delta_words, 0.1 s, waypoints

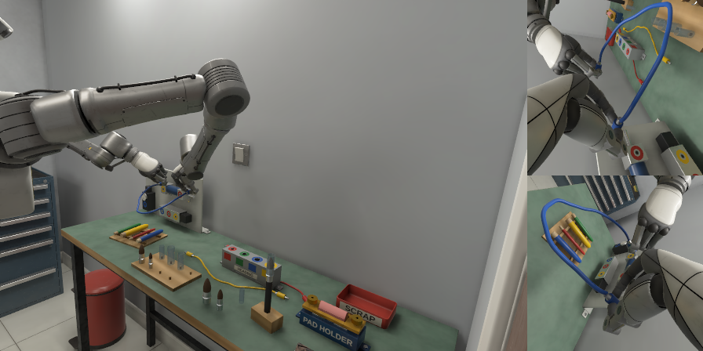R -256 329 1116, 29 87 41, -81 0 59, 2, tips 18 38 121, 19 63 124, 7 49 68, -11 47 59. L -390 328 1212, 38 72 58, -84 0 55, 2, tips 18 -37 122, 19 -62 124, 7 -49 67, -11 -47 60. Base. Camera 567, 1 22 98, 100 -6 0

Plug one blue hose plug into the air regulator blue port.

R left 1 near 1 tipaway 0 close 2t502512496i502486493m500500500r500500500 L tipaway 0 close 1t501487494i501511495m500500500r500500499 B488622496
